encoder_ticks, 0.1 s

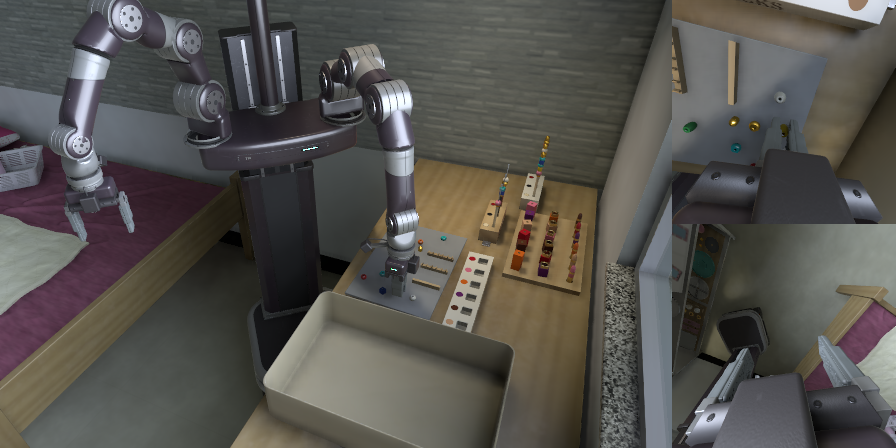R joints 46 11 37 96 0 36 -46, 309 -447 300, 0 0 -100, 0 -100 0, 94. L joints 5 61 27 80 1 11 44, 447 222 45, 0 0 -100, 77 -64 0, 12. Torso joints 821. Base. Camera 1321 -139 951, -79 18 -59, 26 97 -4
2573,2167,2467,3145,2048,2461,1523,94,2107,2748,2359,2960,2059,2170,2550,12,821,0,0,2048

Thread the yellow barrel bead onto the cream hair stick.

2573,2166,2467,3146,2048,2461,1523,94,2161,2658,2371,3034,2058,2177,2497,0,821,0,0,2048
